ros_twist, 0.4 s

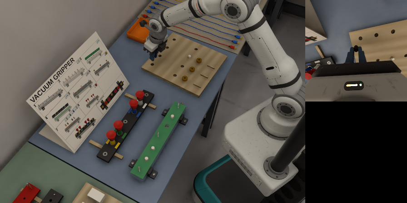R 628 224 108, 14 4 -99, 30 -95 0, 12. Base. Camera -238 788 1177, 49 -32 -81, -54 -84 0

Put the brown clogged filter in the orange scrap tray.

twist: {linear: {x: 0.222, y: -0.098, z: -0.007}, angular: {x: 0.03, y: -0.09, z: -0.13}}
gripper: {position: 0.000}
cmd_vel: {linear: {x: 0.000, y: 0.000}, angular: {z: 0.000}}
